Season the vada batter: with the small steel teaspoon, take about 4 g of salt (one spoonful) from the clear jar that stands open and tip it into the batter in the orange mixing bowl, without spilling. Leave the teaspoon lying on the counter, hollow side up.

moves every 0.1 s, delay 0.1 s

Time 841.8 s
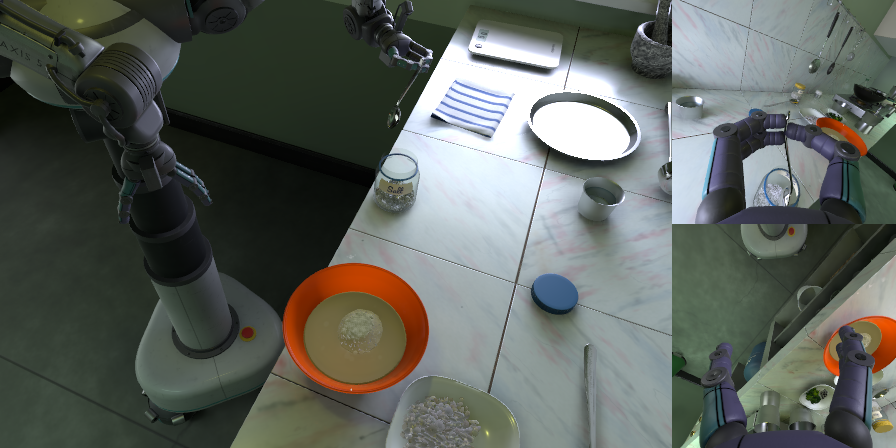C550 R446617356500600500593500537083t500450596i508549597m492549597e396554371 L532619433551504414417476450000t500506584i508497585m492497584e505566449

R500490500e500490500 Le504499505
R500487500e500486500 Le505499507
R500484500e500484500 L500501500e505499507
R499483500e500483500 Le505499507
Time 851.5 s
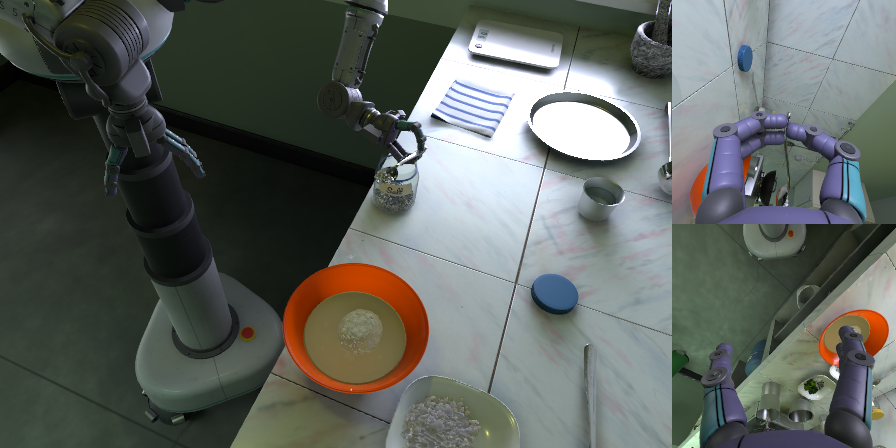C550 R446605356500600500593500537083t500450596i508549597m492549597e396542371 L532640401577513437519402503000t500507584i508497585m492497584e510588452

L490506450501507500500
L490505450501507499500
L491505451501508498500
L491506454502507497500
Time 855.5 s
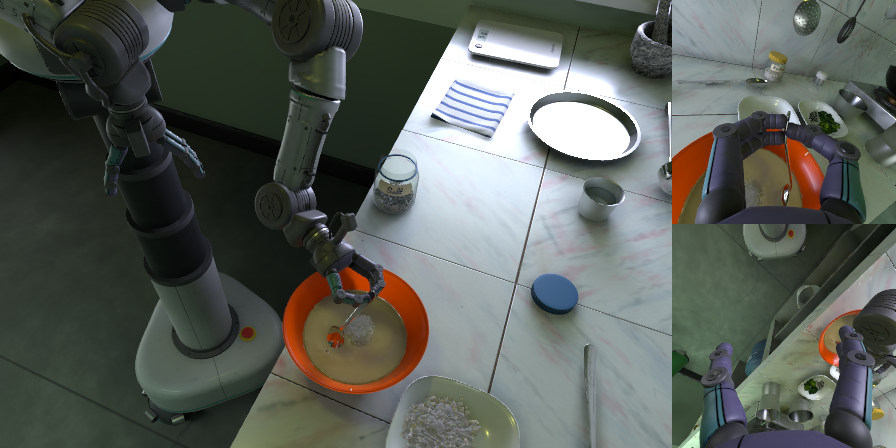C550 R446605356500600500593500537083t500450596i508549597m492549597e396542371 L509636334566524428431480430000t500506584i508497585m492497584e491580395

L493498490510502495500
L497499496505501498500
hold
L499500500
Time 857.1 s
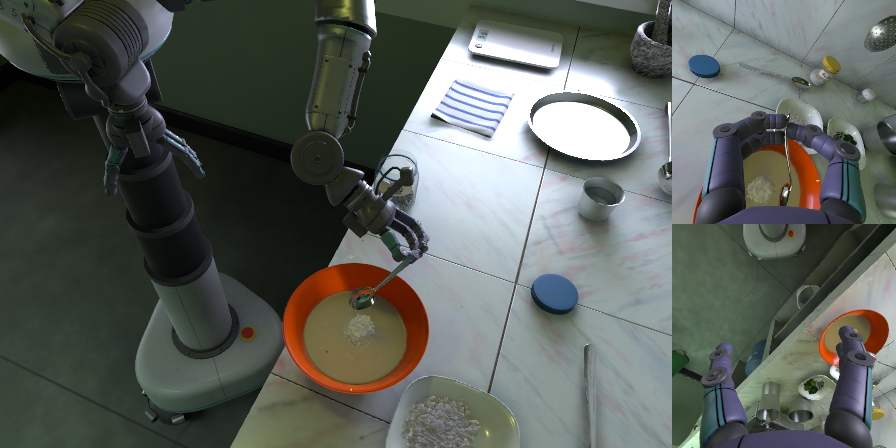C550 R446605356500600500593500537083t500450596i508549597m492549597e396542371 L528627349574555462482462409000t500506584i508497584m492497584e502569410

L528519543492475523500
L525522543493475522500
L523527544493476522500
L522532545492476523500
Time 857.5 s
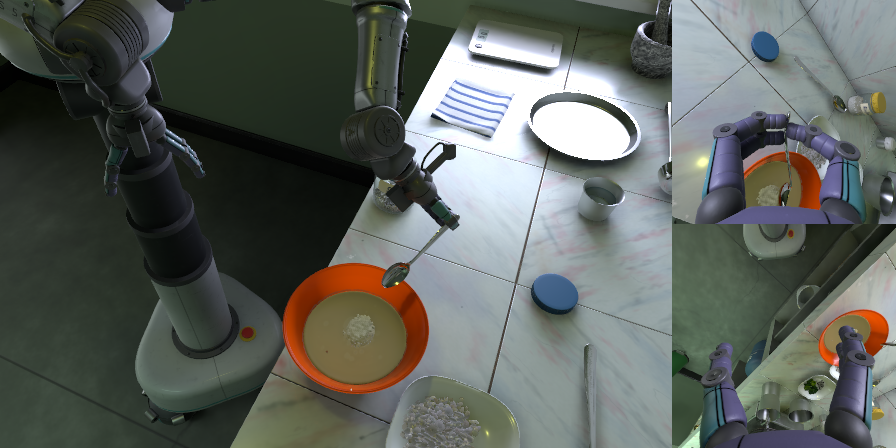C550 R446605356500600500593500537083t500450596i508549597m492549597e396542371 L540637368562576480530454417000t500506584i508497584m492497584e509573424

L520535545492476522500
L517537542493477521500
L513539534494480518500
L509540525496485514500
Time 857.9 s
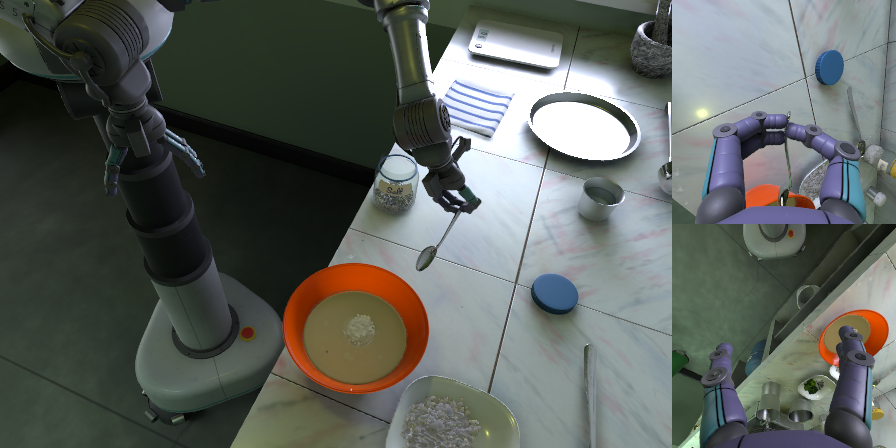C550 R446605356500600500593500537083t500450596i508549597m492549597e396542371 L548653387540591489570462439000t500506584i508497584m492497584e511581431

L505540516497491509500
L502539509498495505500
L501533504499497502500
L501525502
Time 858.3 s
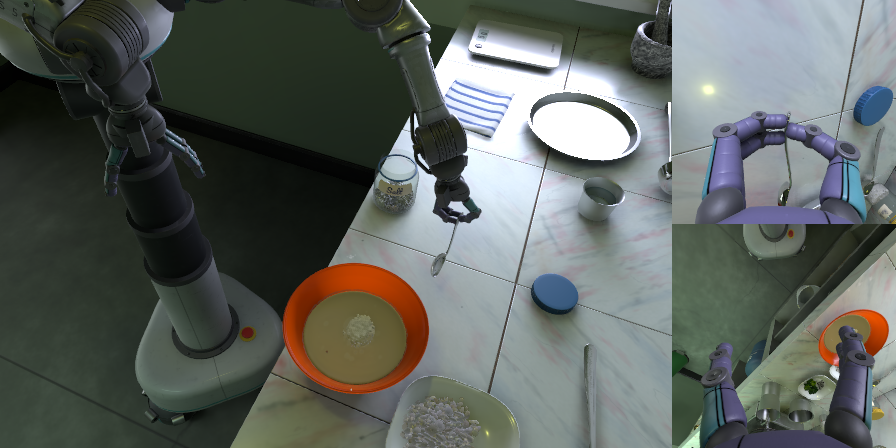C550 R446605356500600500593500537083t500450596i508549597m492549597e396542371 L550670393531595490581469450000t500506584i508497584m492497584e509592427

L500518501
L499512501
L499507500
L500504500
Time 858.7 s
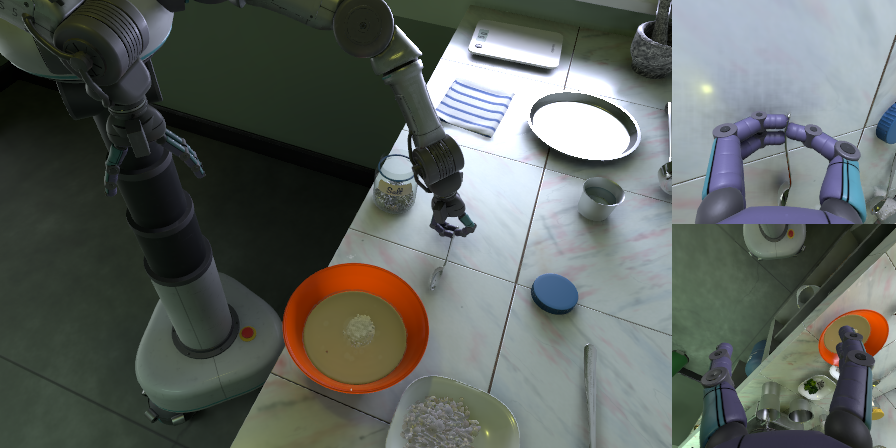C550 R446605356500600500593500537083t500450596i508549597m492549597e396542371 L550677393531595490581469451000t500506584i508497584m492497584e507598424

hold
hold
hold
Lt500494496i500505497m500504497
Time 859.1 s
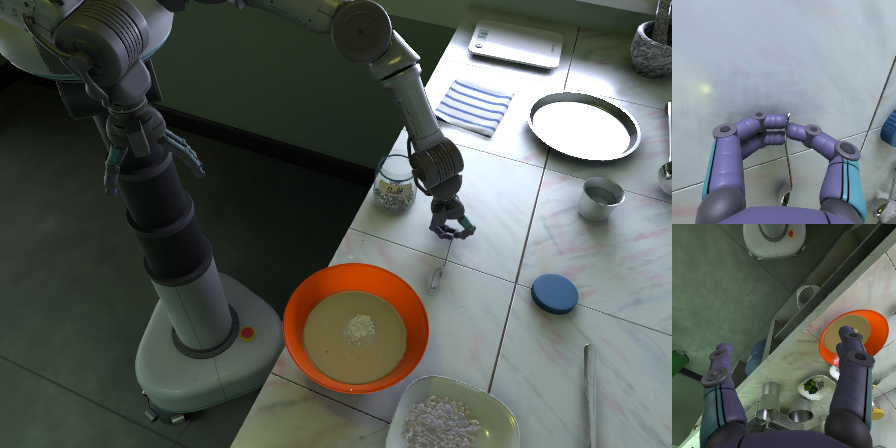C550 R446605356500600500593500537083t500450596i508549597m492549597e396542371 L550678393531595490581469451000t500506584i508497584m492497584e507598424

Lt500501500i500501500m500501500
Li500499500m500499500
hold
Lt500501500i500498500m500498500
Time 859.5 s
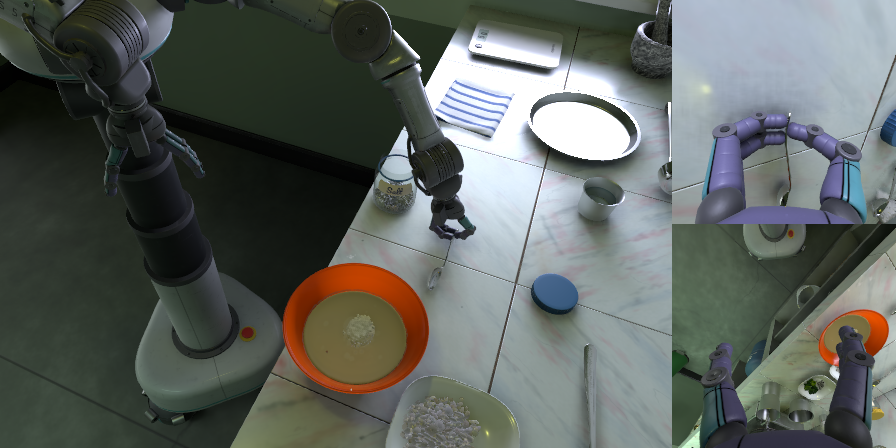C550 R446605356500600500593500537083t500450596i508549597m492549597e396542371 L550678393531595490581469451000t500508585i508496585m492496585e507598424

hold
Lt500505500i500495500m500495500
Lt500508500i500491500m500491500
Lt500510500i500488500m500488500
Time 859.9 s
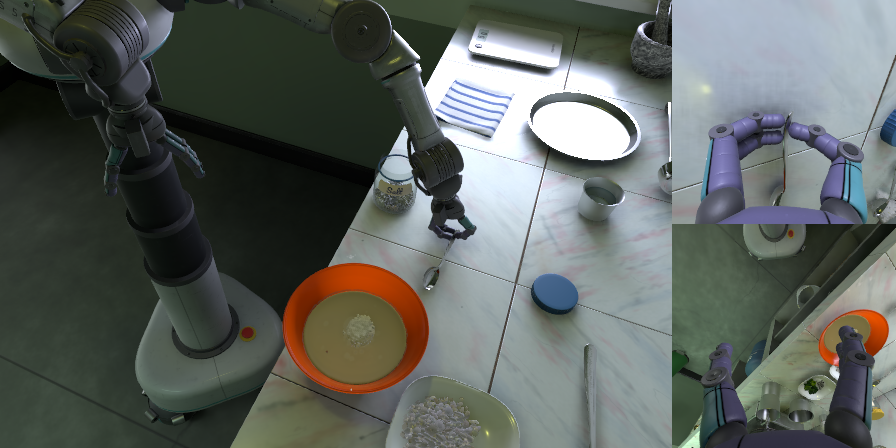C550 R446605356500600500593500537083t500450596i508549597m492549597e396542371 L550678393531595490581469451007t500511585i508493585m492493585e507598424

Lt500507499i500490500m500490500
hold
hold
hold
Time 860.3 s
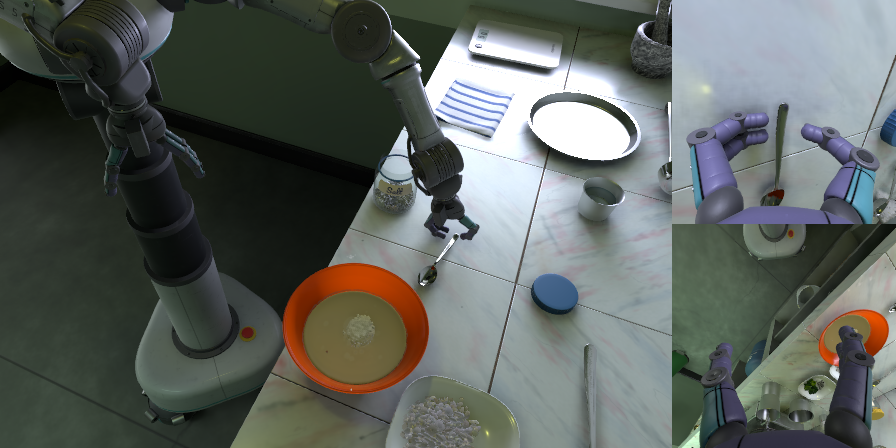C550 R446605356500600500593500537083t500450596i508549597m492549597e396542371 L550678393531595490581469451025t500519584i508482585m492482585e507598424

hold
L500499500
L500497500
L499492500
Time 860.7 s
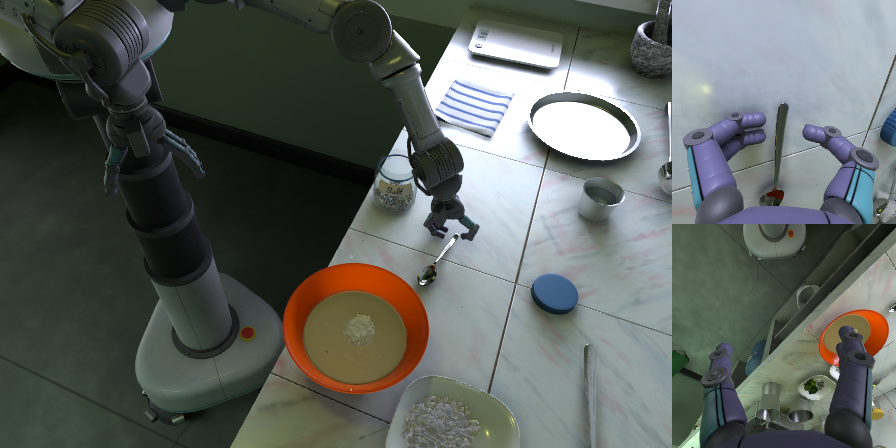C550 R446605356500600500593500537083t500450596i508549597m492549597e396542371 L550677393531595490581469451027t500519584i508482585m492482585e507598424

L499487501
L498480501
L496473502
L493466503
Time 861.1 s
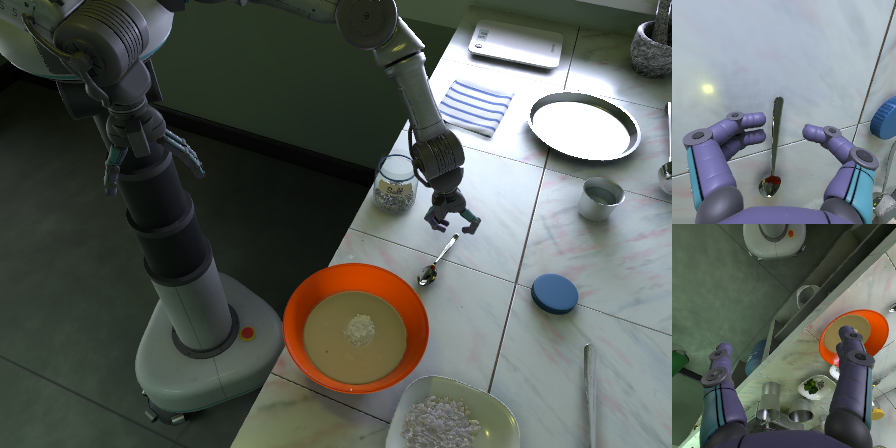C550 R446605356500600500593500537083t500450596i508549597m492549597e396542371 L549671393531595490581469451027t500519584i508482585m492482585e510589428

L491460505
L489458505
L489459505
L491466504
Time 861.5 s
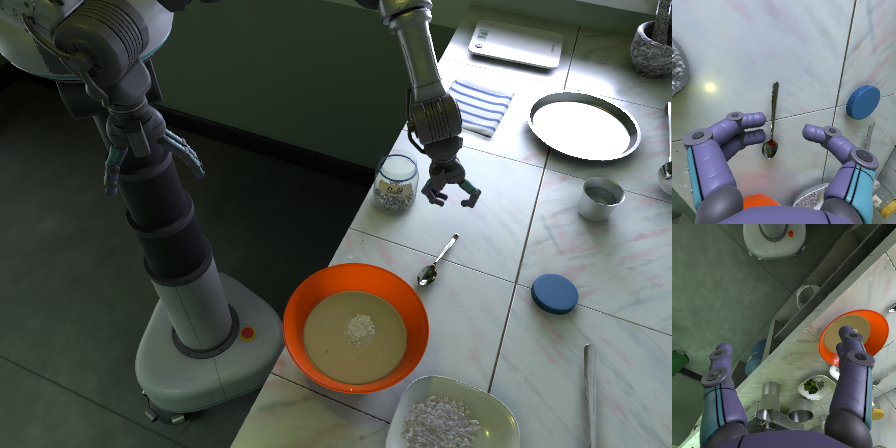C550 R446605356500600500593500537083t500450596i508549597m492549597e396542371 L546654395531595490581468451027t500519584i508482585m492482585e512579441

L494476503
L496487501
L498495500
hold
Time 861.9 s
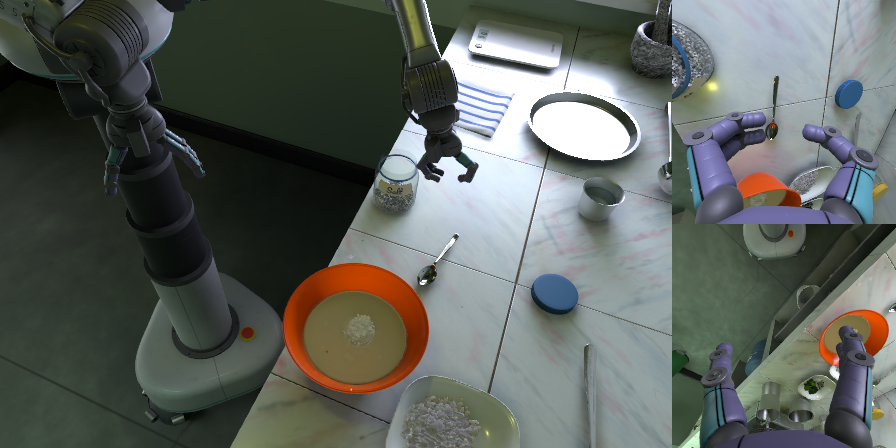C550 R446605356500600500593500537083t500450596i508549597m492549597e396542371 L543645396531595490581468451027t500519584i508482585m492482585e512578446

hold
hold
hold
hold
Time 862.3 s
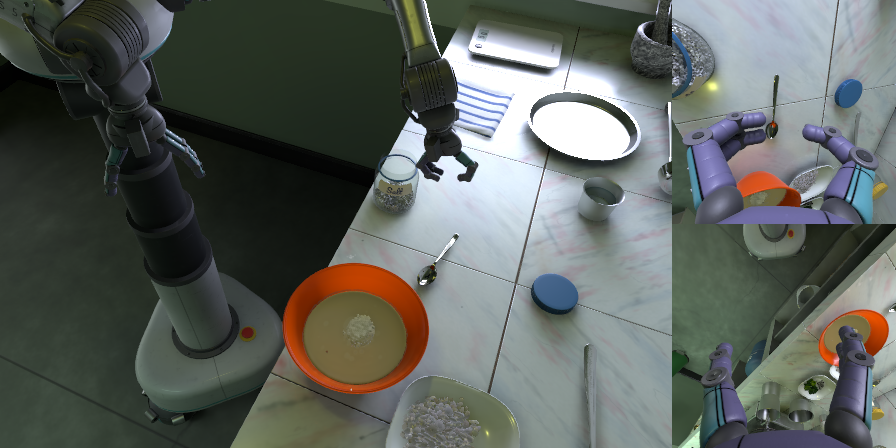C550 R446605356500600500593500537083t500450596i508549597m492549597e396542371 L543645396531595490581469451027t500519584i508482585m492482585e512578446

hold
hold
hold
hold
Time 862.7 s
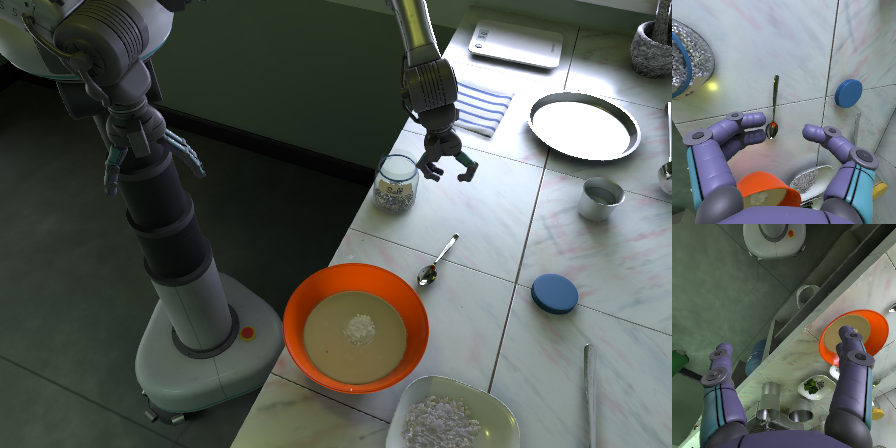C550 R446605356500600500593500537083t500450596i508549597m492549597e396542371 L543645396531595490581469451027t500519584i508482585m492482585e512578446

hold
hold
hold
hold
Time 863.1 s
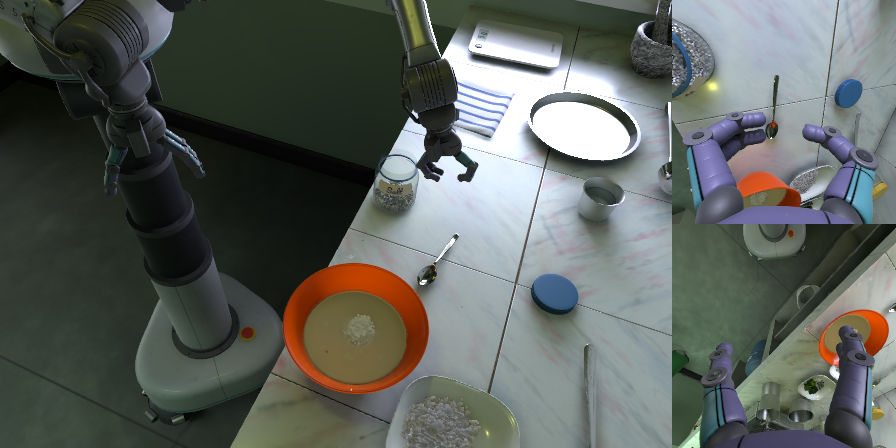C550 R446605356500600500593500537083t500450596i508549597m492549597e396542371 L543645396531595490581469451027t500519584i508482585m492482585e512578446

hold
hold
hold
hold
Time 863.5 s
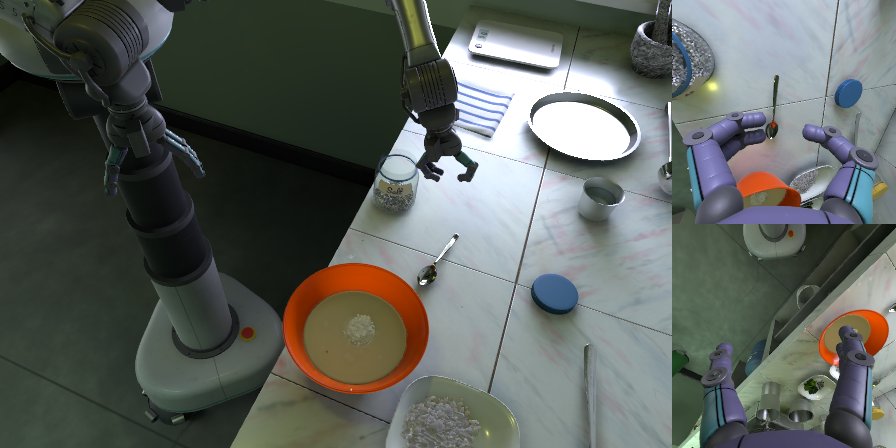C550 R446605356500600500593500537083t500450596i508549597m492549597e396542371 L543645396531595490581469451027t500519584i508482585m492482585e512578446

done
